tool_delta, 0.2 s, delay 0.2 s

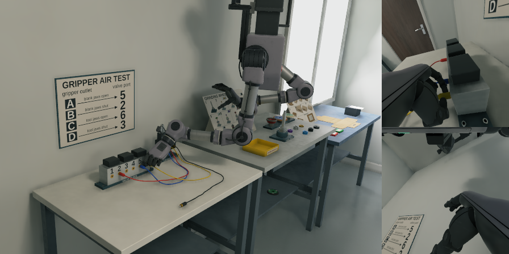R 169 441 1965, -92 17 -36, -24 -96 16, 96, tips 15 -12 123, 26 105 124, 5 106 125, -16 106 122, -40 102 103. L -166 704 1586, -34 93 11, 43 5 90, 0, tips 11 -36 106, 22 -56 109, 5 -45 63, -12 -43 56, -28 -40 51. Base. Camera 746, 1 30 95, 100 -5 0

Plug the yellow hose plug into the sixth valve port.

R496502500500500500500t500500500i500500500m500500500r500500500 L500500499499501501500t507484491i498520487m500500500r500500500l500500500 B500500499
